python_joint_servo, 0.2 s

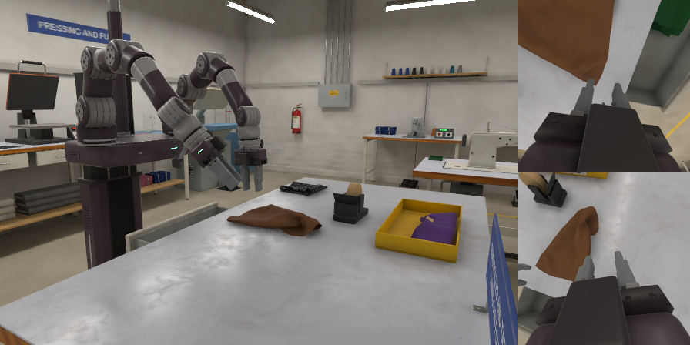R joints 11 21 55 55 61 27 -87, 632 -216 1005, 60 28 -75, 42 -91 -1, 40. L joints -21 57 -3 82 -2 40 -68, 541 14 933, 7 0 -100, -100 0 -7, 36. Torso joints 750. Base. Camera 1146 -939 1195, -51 84 -19, 85 52 0
right.servo_j([0.200, 0.365, 0.966, 0.956, 1.066, 0.468, -1.515])
right.gripper.move(0.040)
left.servo_j([-0.358, 0.991, -0.059, 1.438, -0.038, 0.703, -1.184])
left.gripper.move(0.036)
torso.move(0.750)
base.move(0.000, 0.000, 0.000)

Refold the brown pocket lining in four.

right.servo_j([0.257, 0.344, 1.007, 0.938, 1.083, 0.538, -1.614])
left.servo_j([-0.374, 1.028, -0.054, 1.407, -0.033, 0.694, -1.173])
